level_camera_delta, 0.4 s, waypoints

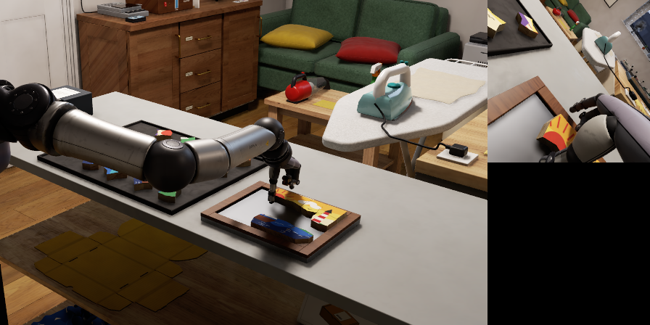R 108 651 1357, -1 100 1, 57 -1 82, 51, tips 12 -2 105, 13 86 104, 5 37 60, -8 34 54. Base. Camera 1522, 1 39 92, 100 -3 0

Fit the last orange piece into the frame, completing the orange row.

R484476514499503500497t500501500i500495501m500500501r500500502 B500500500
